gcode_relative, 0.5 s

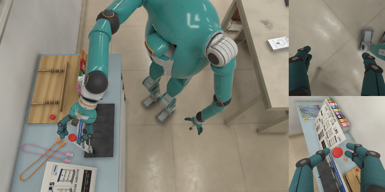R 695 123 1170, 72 14 -68, 43 -86 27, 39, tips 0 -27 145, 12 31 146, -12 28 147. L 30 364 351, 0 0 -100, 2 -100 0, 126, tips 0 75 145, 12 -74 147, -12 -74 147. Base. Camera 627 401 1916, -28 -28 -92, -74 67 3

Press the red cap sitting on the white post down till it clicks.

T1 G91 G1 X9.0 Y-27.6 Z11.0 A0.0 B0.0 C0.0 S40.0
